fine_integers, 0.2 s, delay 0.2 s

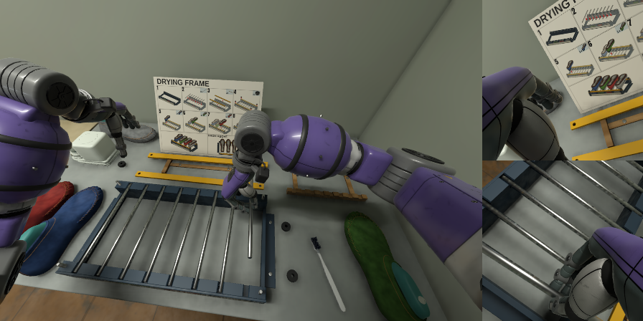R 360 -62 120, -19 -45 -87, 9 88 -47, 5, tips 16 36 124, 24 56 126, 7 56 126, -11 43 56. L 552 250 230, 0 0 -100, -100 0 0, 96, tips 15 12 123, 21 -106 124, 4 -106 125, -12 -107 122. Base. Head -7 49. Camera 147 -10 553, 66 -9 -75, -13 -99 0
36031,-6172,11967,-2046,-28814,7138,474,1579,3596,12440,2414,5572,12567,709,5570,12568,-1075,4315,5598,55205,24966,23034,-22200,22202,-46,9600,1515,1203,12308,2108,-10568,12423,401,-10622,12529,-1249,-10690,12154,0,0,0,-1297,8479

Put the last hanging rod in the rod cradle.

29550,-5131,8953,-3345,-29352,7124,0,1748,5182,11864,2261,4805,12297,612,4772,12177,-1078,4322,5601,55190,24981,22942,-22206,22205,-30,9600,1515,1203,12308,2108,-10567,12423,402,-10620,12530,-1250,-10691,12154,-13,20,-1,-1297,8484
